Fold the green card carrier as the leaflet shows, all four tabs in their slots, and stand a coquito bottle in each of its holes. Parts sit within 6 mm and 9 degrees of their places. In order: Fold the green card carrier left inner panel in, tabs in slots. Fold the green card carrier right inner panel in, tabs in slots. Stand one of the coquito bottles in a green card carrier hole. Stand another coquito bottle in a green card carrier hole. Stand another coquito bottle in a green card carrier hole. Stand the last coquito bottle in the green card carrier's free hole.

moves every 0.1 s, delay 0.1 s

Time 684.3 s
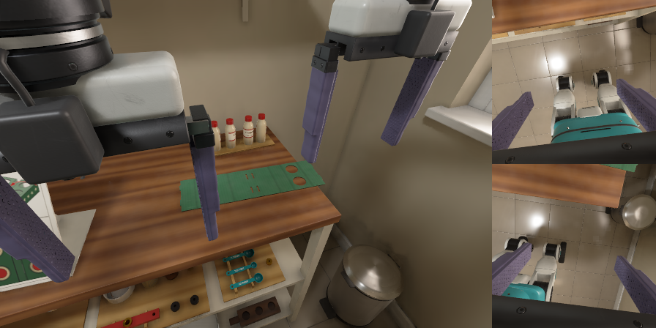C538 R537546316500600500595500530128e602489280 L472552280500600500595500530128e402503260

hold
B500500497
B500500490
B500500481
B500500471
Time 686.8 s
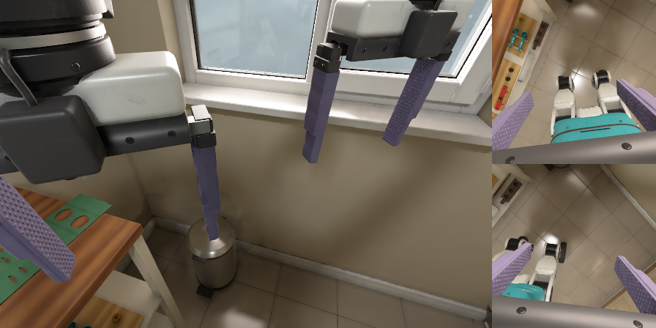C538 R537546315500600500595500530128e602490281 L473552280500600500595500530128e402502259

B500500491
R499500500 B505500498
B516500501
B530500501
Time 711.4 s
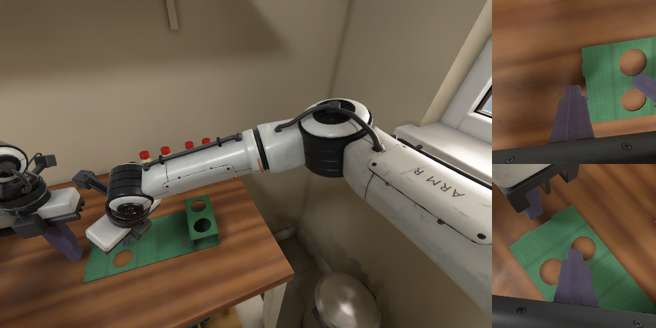C538 R426618325456587523546500589000e528539312 L403619316500600500595500531000e377539246

R500511499 L503509500
R500512500 L503509501
R501511500 L503507501
R500513500 L504505502
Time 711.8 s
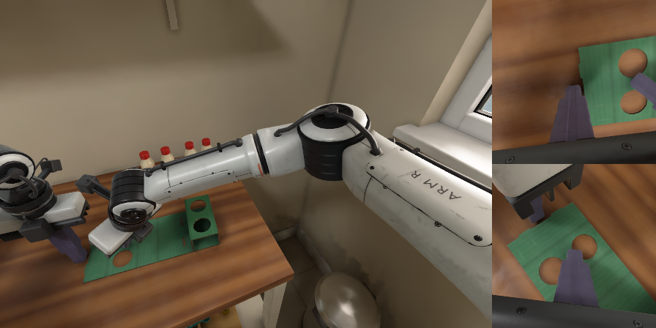C538 R426620325455586524546499589000e528541313 L404622316500600500595500531000e378541248

R499514500 L508503503
R498514499 L513503505
L511502505500500498500
R497514499 L512501505501501495500
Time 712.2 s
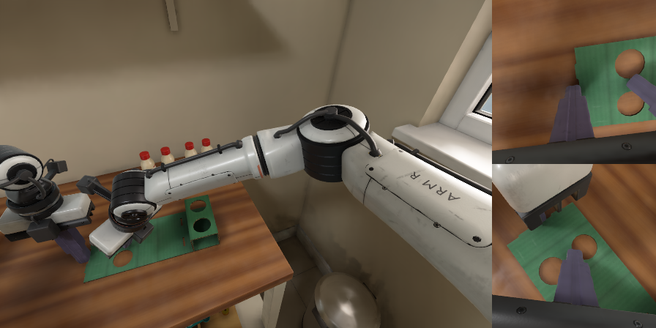C538 R426620325455586524546499589000e527542313 L405623317498600500595502531000e378541250

R496514498 L512500505504501489500e493501489
R497514499 L513498505506501482500
L513496505507501479500
R496514498 L513494505507501479500
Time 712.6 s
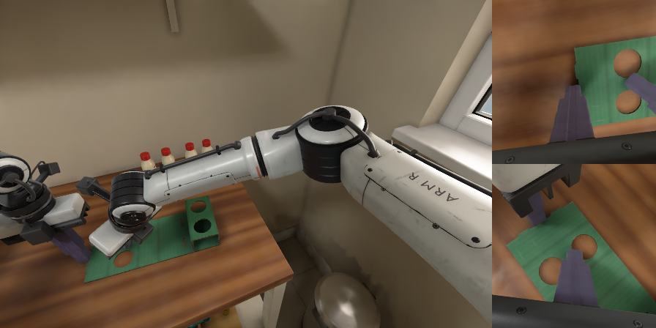C538 R426621325456587524546498589000e527542313 L406623317509599503594490531000e376543245

L514493505506501479500
L515493506506501480500
L517493506505501484500
L518494507504501489500
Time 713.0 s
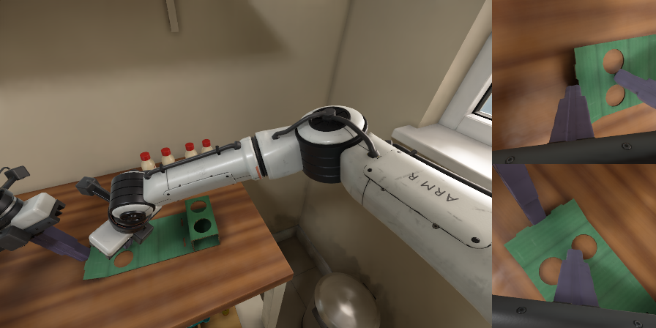C538 R426621325456587524546498589000e527542313 L407620317535593512588463529000e372546237

R497513499 L521496508502501493500
L522500508
R498512499498499500500 L521504508
R499511500 L514501506500500500500
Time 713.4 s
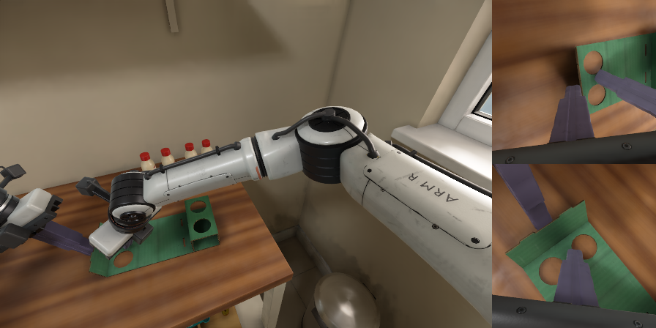C538 R425621325456586524546499589000e527542313 L413617319544589514584454527000e371548236

R502510500 L503501502499500504500
R504509501 L491502498497500508500
R505507501 L475508492496500511500
R507504502 L463513488496500513500
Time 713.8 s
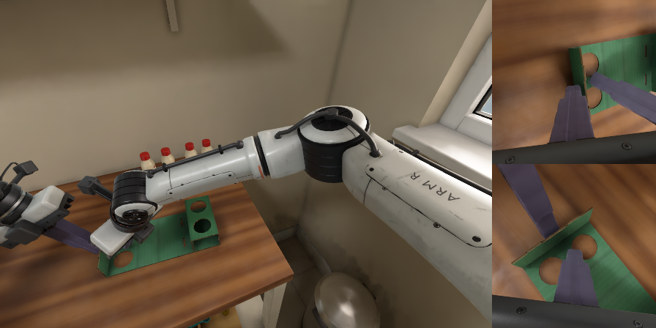C538 R426621325455586523545500589000e528542313 L414617319538592513587460528000e373546238

R510493503 L461509488495500515500e499490500
R514482502500502499500 L467502490494500516540
R525475501500508500500 L479500494494500516540
R538477499500513500500e527477507 L490502496495500515540
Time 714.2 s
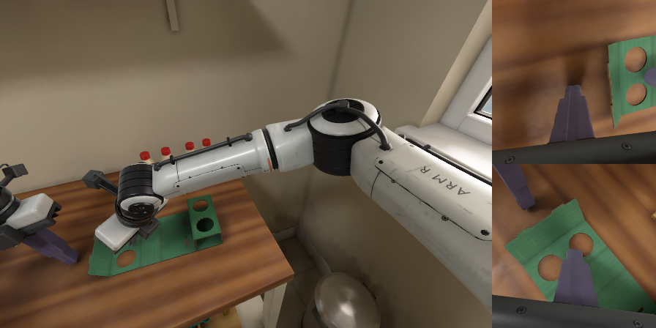C538 R430617325456587523546500589000e532539314 L399621314518598506593482530000e373542238

R544480499500515500500 L496502499497500511540
R547484498500516499500 L499502500498500507540
R549487499499517499500 L500502500499500503535
R550491501499517499500e532488502
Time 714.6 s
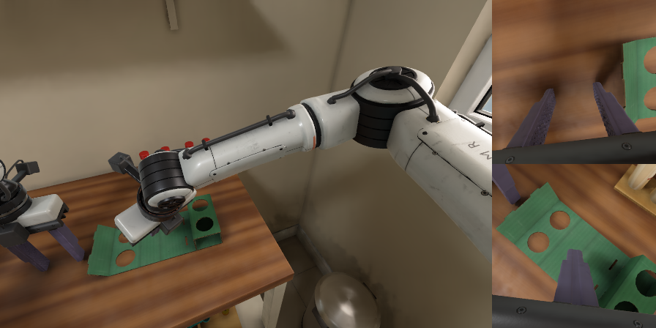C538 R448607325462586533564499577000e545530317 L396621313501600500595499531069e375540242

R549495504500516499500e532490501
R546501505500514499500e530495500
R536509505500510499500e522502500
R523515503500507499500e513508501
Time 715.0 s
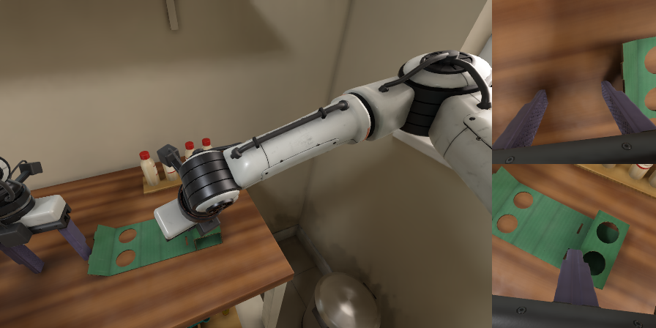C538 R469605326470586541580500560000e559526317 L397621313500600500595500531083e375540243

R511516501e504508501
R504514501e500506501 L500500500
R502511501
hold
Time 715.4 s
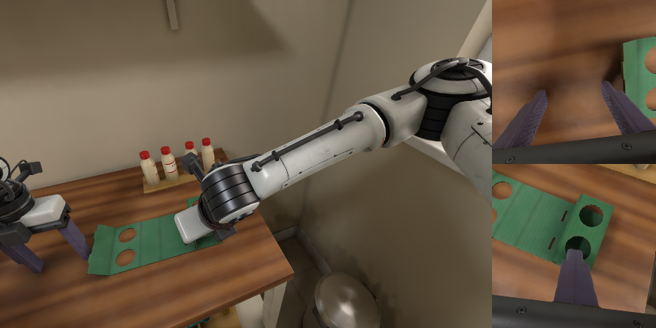C538 R475609327472586543584500555000e563529318 L397621314500600500595500531083e375540243

hold
hold
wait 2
L500501502
hold
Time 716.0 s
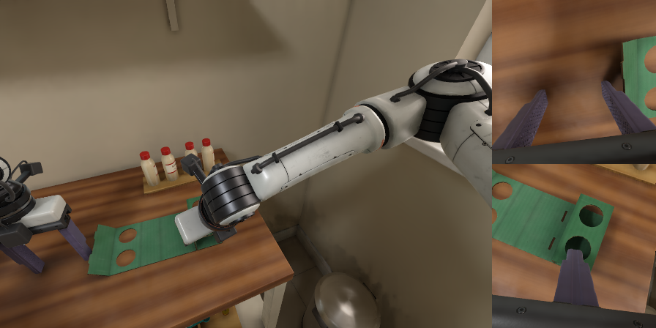C538 R475609327472586543584500555000e563529318 L397621314500600500595500531083e375540243

hold
hold
L506501502499500501500
L512499504499499501500
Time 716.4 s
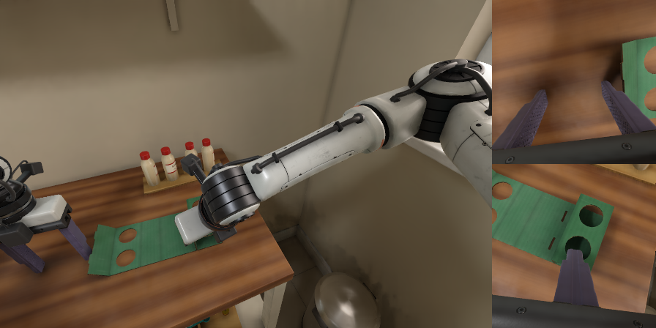C538 R475609327472586543584500555000e563529318 L397621314500600500595500531083e375540243

L518494506502499495500
L521488508504500488500
L520484507505500485500
L519482507505500484500
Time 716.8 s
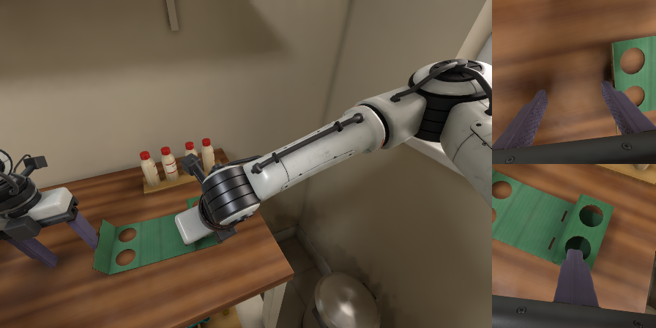C538 R475609327472586543584499555000e563529318 L405617316511599504594489531083e375540244

L518481507505500485500
L519481508504500487500
L523481509504500488500
L526482510504500488500e499498499
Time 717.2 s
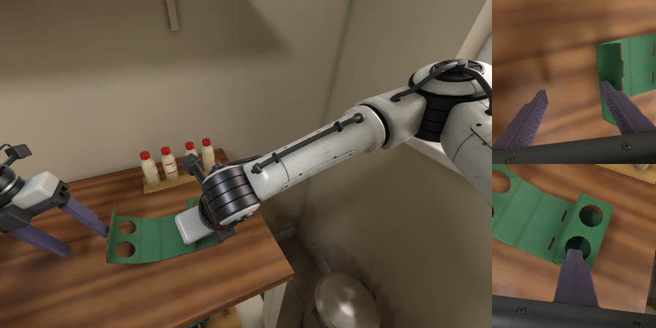C538 R475609327472586543584499555000e563529318 L413609319531594510589467530083e373541240

L530484511504500488500
L533487512504500488500
L533494512503500490500
L532502512502500493500
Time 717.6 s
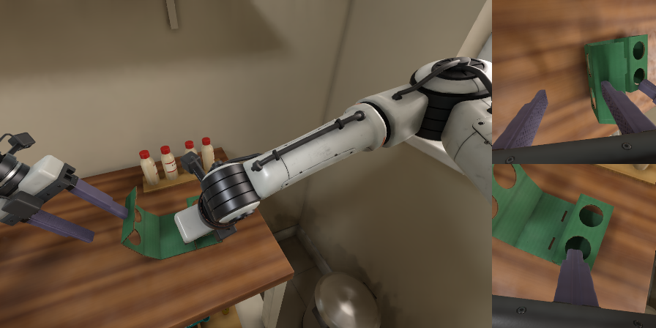C538 R475608327472586543584499555000e563528318 L426601323547586516582450528083e373541240

R502511500 L532509512501500496500
L530516511
L525524510499500502500
L521527508498500504500
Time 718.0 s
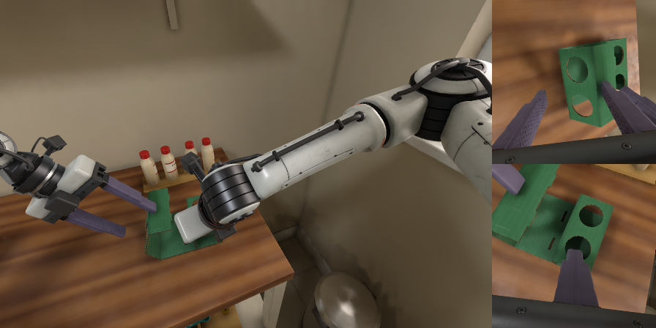C538 R475608327472586543584499555000e563529318 L440604328552583518579445527083e376544246

L519524507498500505500
L517516507498500505500
L510509505
hold
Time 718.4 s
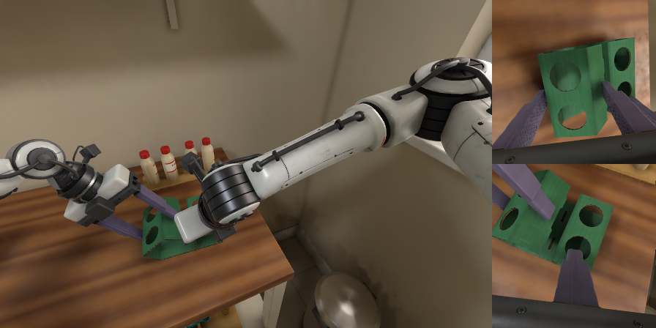C538 R475608327472586543584499555000e563528318 L448612331547587516582450528083e382546253

hold
L499501501500500500480
hold
hold
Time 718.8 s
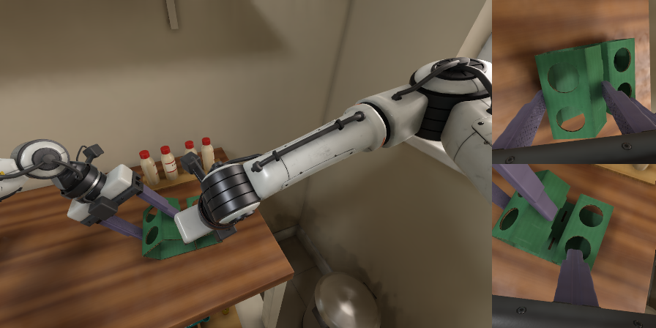C538 R475608327472586543584499555000e563528318 L448612331547587516582450528083e383546254

hold
hold
L501501501500500500497
hold
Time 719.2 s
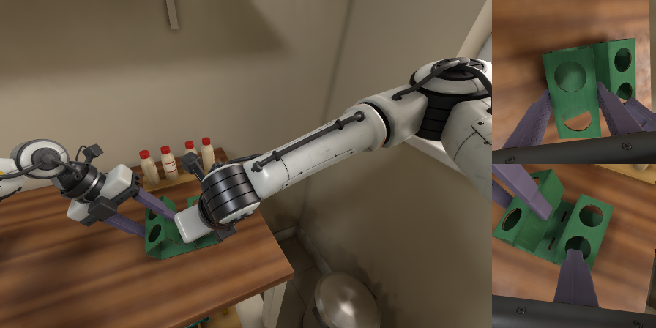C538 R475608327472586543584499555000e563528318 L448612331547587516582451528064e383546254

hold
L504502502497500507496
L507503504495500514509e520482524
L508504504494500516500e525480527
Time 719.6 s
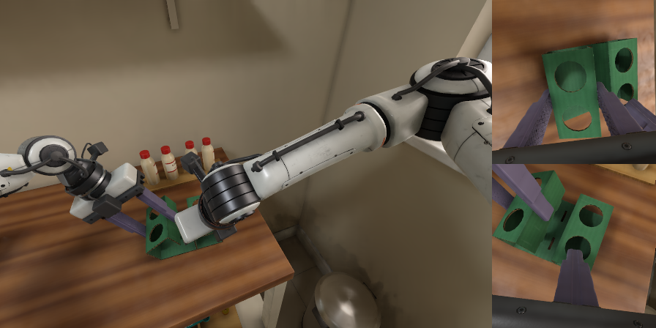C538 R475609327473586543584499555000e563529318 L449613331540591514586458529063e384545256

L507505504495500515500
R501511500498500499500 L507505503495500514500
L507506503495500514500
L506508503495500515500
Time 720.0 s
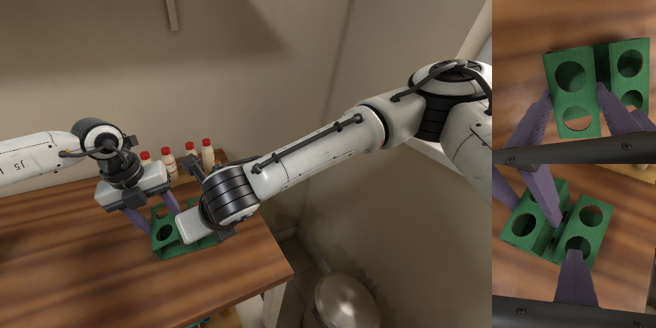C538 R475609327472586543584499555000e563529318 L451615332517598506593482532064e395538267

L506508503495500514500
L504506503497500508500
hold
hold
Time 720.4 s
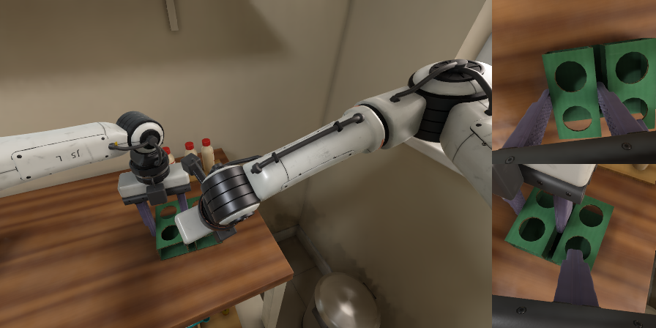C538 R475609327472586543584500555000e563529318 L453616332499600500595501532064e408536274

L501505501
L501508501
L501509501
L502509501500500499500
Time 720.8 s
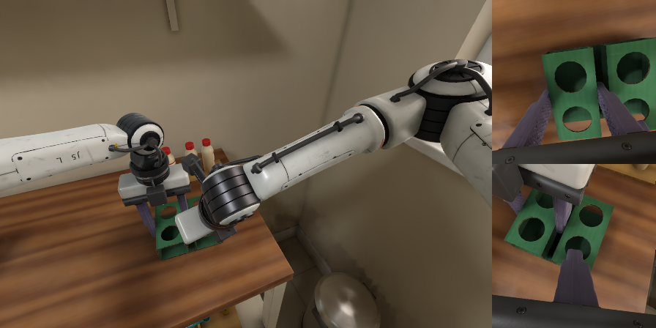C538 R475609327472586543584500555000e563529318 L453617332499600500595501532065e408536274

L502508501
hold
hold
hold
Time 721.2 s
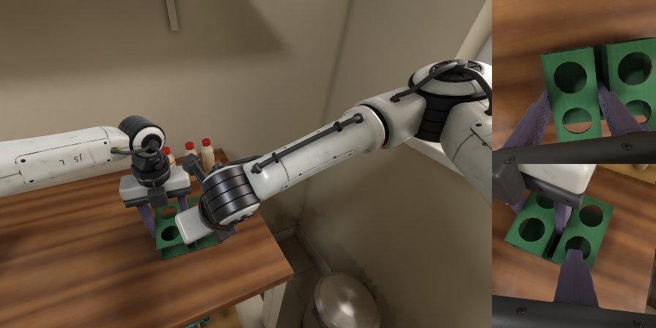C538 R475609327472586543584500555000e563529318 L453618332499600500595501532065e408537275

R501509500 L501503501
R501506500 L500501501500500499510
L500500501500500499506
hold
hold
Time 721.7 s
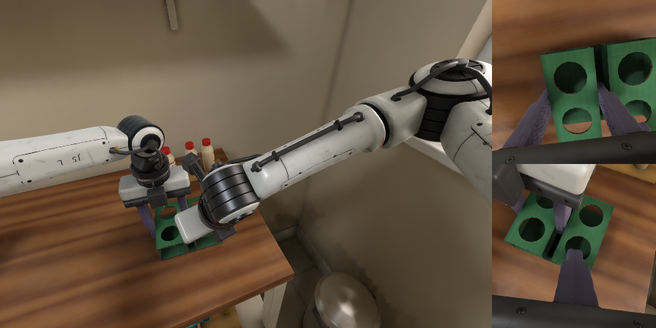C538 R475609327473586543584500555000e563529318 L453618332499600500595501532064e408536274

L500498501
L500488500
R501504500 L500477500
R501494500 L499472500
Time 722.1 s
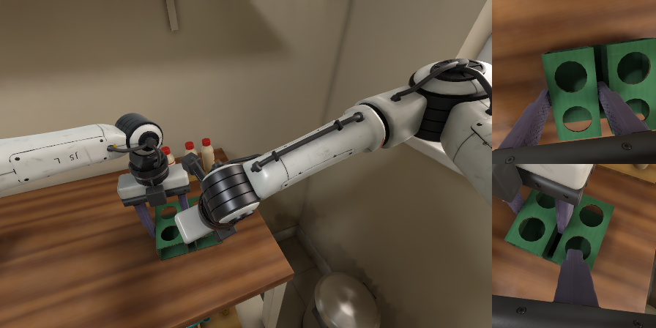C538 R475609327473586543584500555000e563529318 L453616332500600500595500532070e407535274

R500482502500500500540 L497473499
R493471510501499501500 L486475494
R486470520502498502500 L473479488
R480476530504497503500e496490498 L464488484
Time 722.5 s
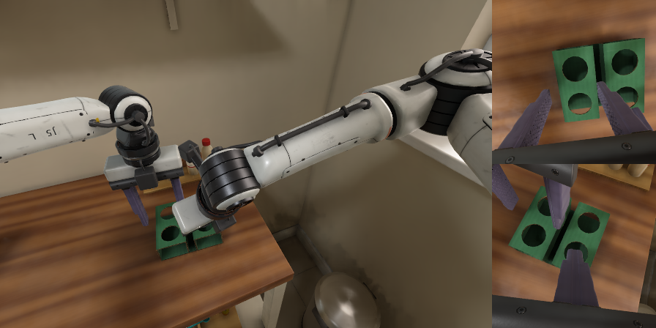C538 R474602329472586543584500555000e564525317 L450604331500600500595500532070e404529271

R476484536505496503500e492494499 L459495482
R475487538506496504500 L458498480e470497475
R475486538506496505500 L458498480e472497474
R475486538506496505500 L458498481e474499473
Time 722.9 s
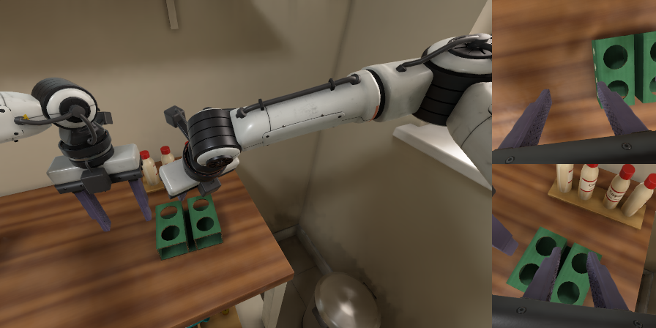C538 R465593344466582547581500559040e561522316 L433600323500600500595500532070e391527261

R475487538506496504500 L458499481e476500472
R475489538505496504500 L462499483
R475491538504496504500 L468499485
R476496538503498502500 L476499489
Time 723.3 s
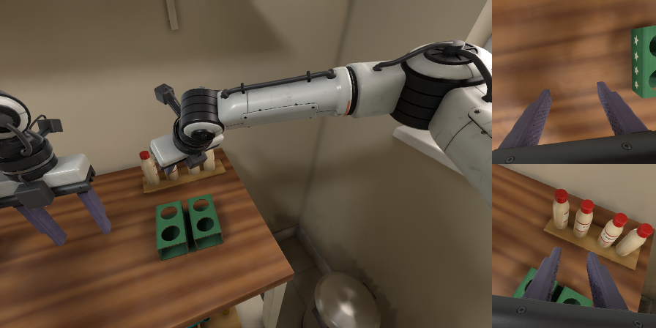C538 R454588360458576550577500564040e556524317 L415599315500600501595500532070e380527248

R476500538 L483499493
R478502534501500501500 L491500496
R482503529
R486502522 L501500500
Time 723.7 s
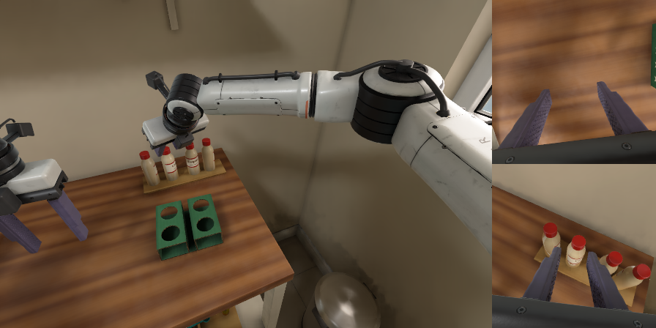C538 R444587377456574551576500565040e544530316 L407599311500600500595500532070e376528243

R490502515
R495501508
Re498497499
hold
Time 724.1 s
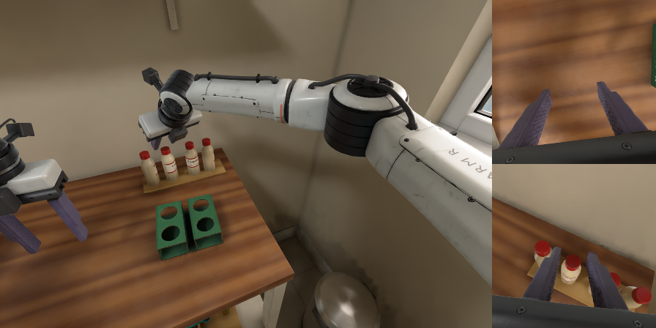C538 R440587384456574551576500565040e536533315 L407599311500600500595500532070e376527243

hold
hold
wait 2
L500500499
hold
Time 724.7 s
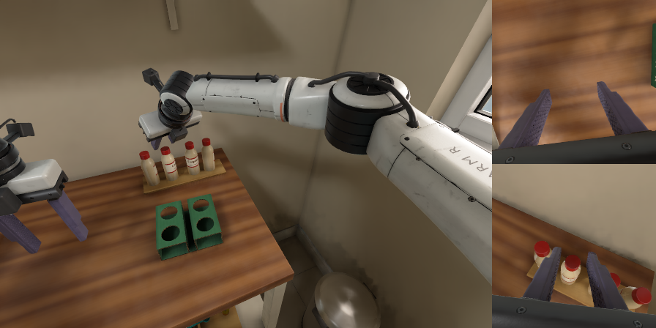C538 R439587384456573552576500565040e536532315 L407599311500600500595500532070e376527243

hold
hold
R499507501
R498513501
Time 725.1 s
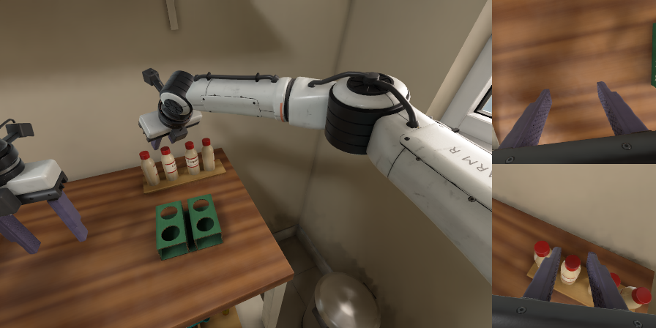C538 R439588384456573552576500565040e536532315 L407599311500600500595500532070e376527243

R498516501
R500515501
R500512500
R500507500
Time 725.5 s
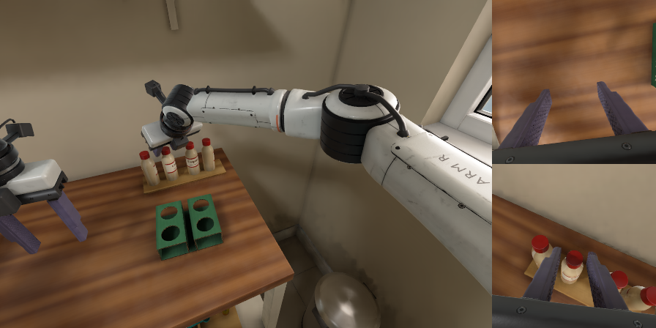C538 R439595384456573551576500565040e535536315 L407599311500600500595500532070e376527243

hold
hold
R500500500500500500460
hold
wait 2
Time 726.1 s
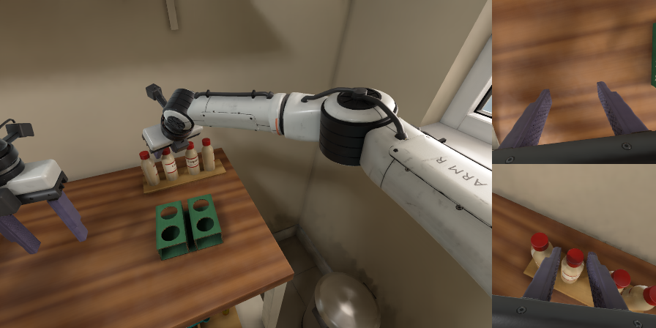C538 R439596384456573552576500565040e535537315 L407599311500600500595500532070e376527243

hold
hold
R500499500
R500491500
R500481499
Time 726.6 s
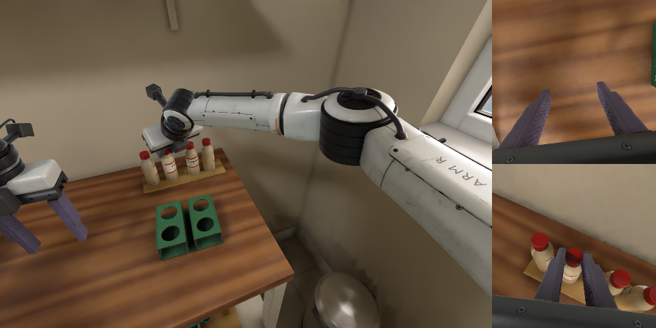C538 R439595384456574551576500565024e535537315 L407599311500600500595500532070e376527243

R502470493
R504466484
R507476471e520476502
R510492460e523479502
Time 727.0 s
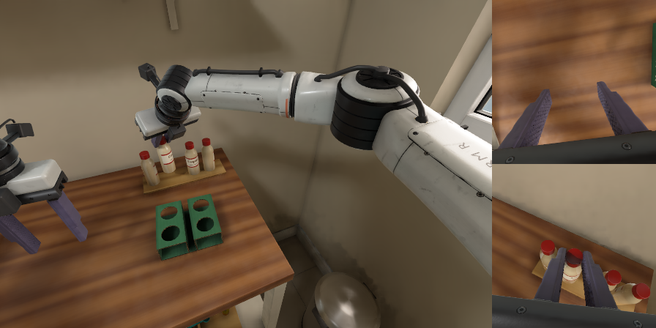C538 R440583379456573552576500565024e538530315 L407599311500600500595500532070e376527243

R511501455
R511502454
R511502454
R510502455
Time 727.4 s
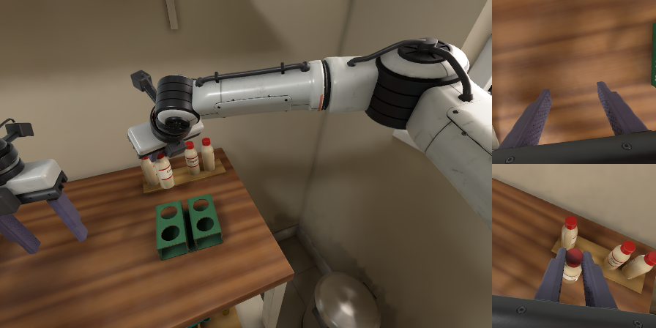C538 R445582359456573552576499565024e548523316 L407598311500600500595500532070e376527243

R509502460e507492499
R508502466e506493499
R506502475e503495499 L500500500
R504501484
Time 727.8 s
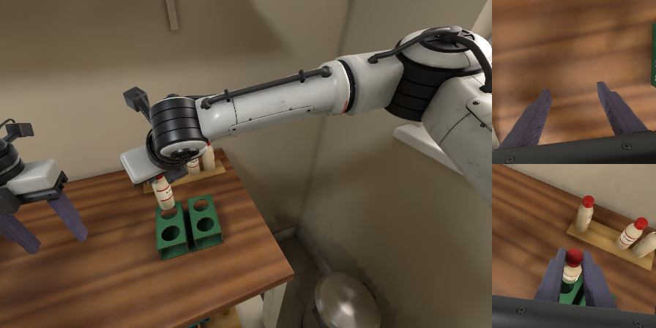C538 R448583343455573552576500565024e552520316 L407599311500600500595500532070e376527243

R502500493
R500500498
hold
hold
R501500499
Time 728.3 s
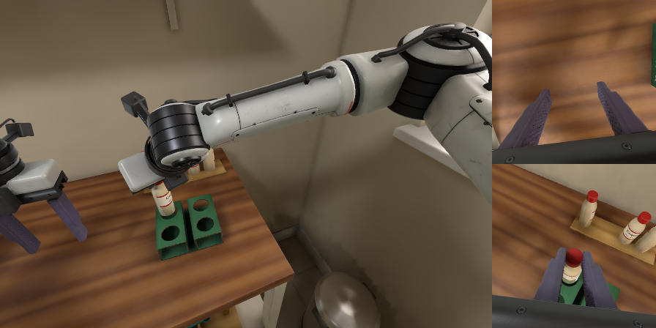C538 R449584340456573552576500565024e552520316 L407598311500600500595500532070e376527243

R502501498
R502505499
R501509500
R500514500
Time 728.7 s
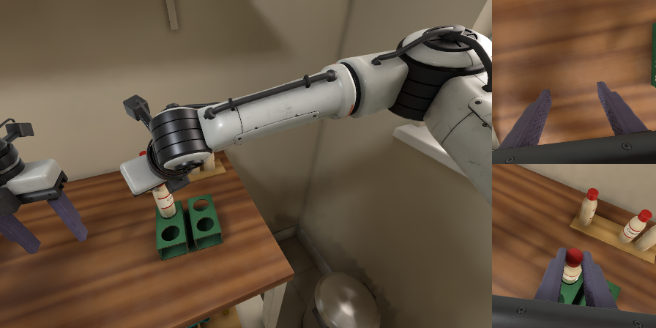C538 R450585340456573552576500565024e553520316 L407598311500600500595500532070e376527243

R500517499
R500519499
R500519500
R500515500e498506501
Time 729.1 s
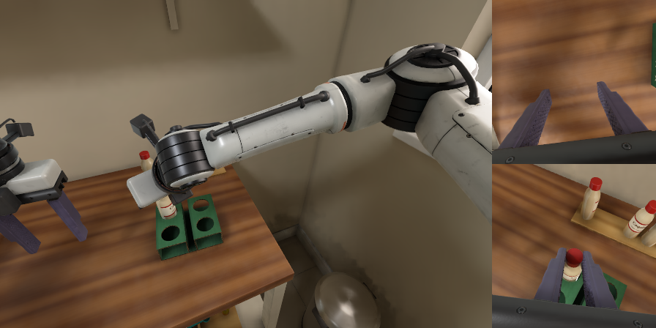C538 R450593340456573551576500565024e552525317 L407598311500600500595500532070e376527243

R500510500
hold
R500501499
hold
